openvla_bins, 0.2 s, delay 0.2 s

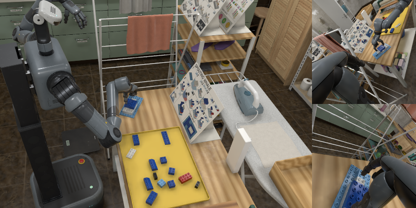R -165 -38 1867, -5 73 68, 41 -61 68, 45, tips 16 4 124, 27 88 125, 6 44 66, -13 42 59. L -499 -487 1831, -7 73 68, -92 -30 24, 96, tips 17 13 122, 29 -106 123, 6 -107 125, -18 -107 121. Base. Camera 2129, 7 -73 -68

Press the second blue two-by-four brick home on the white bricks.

130 129 135 128 128 128 120 128 128 128 128 128 128 128 128 129 128 128 130 128 128 128 128 128 128 255 128 128 128 128 128 128 128 128 128 128 128 128 128 128 128
